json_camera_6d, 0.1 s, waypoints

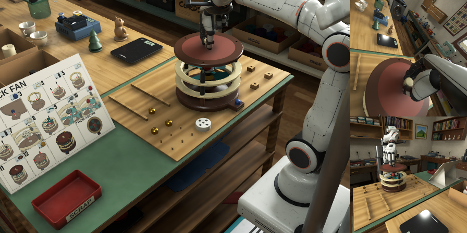R 124 -276 1366, 4 78 63, -11 -62 78, 16, tips 21 49 176, 33 87 177, 9 86 178, -15 60 80, -31 60 72. Base. Camera 883, -3 -78 -62
{"arm": {"position": [0.124, -0.276, 1.366], "rotation": [-0.993, 0.100, -0.067, -0.115, -0.619, 0.777], "gripper": 0.016, "thumb": [0.021, 0.049, 0.176], "index": [0.033, 0.087, 0.177], "middle": [0.009, 0.086, 0.178], "ring": [-0.015, 0.060, 0.080], "little": [-0.031, 0.060, 0.072]}, "base": [0.000, 0.000, 0.000]}

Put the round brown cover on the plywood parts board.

{"arm": {"position": [0.123, -0.319, 1.369], "rotation": [-0.993, 0.097, -0.066, -0.113, -0.624, 0.773], "gripper": 0.002, "thumb": [0.024, 0.073, 0.167], "index": [0.031, 0.074, 0.173], "middle": [0.009, 0.073, 0.172], "ring": [-0.015, 0.060, 0.079], "little": [-0.030, 0.059, 0.073]}, "base": [0.000, 0.000, 0.000]}
